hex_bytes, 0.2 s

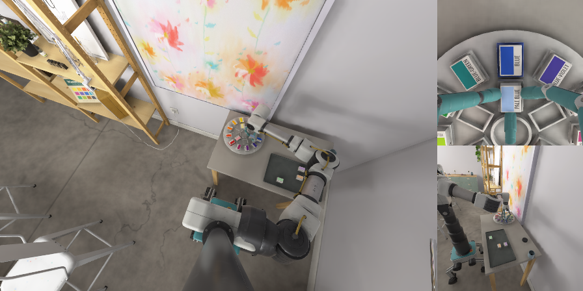R 219 1095 490, 0 100 0, -81 0 -58, 25, tips 0 -19 199, 18 10 199, -16 9 199. Base. Camera 1129, 0 93 36, 100 0 0

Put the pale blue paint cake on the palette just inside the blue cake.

7FF802809800800800EFC8007CA8108588338247B483581A800800800
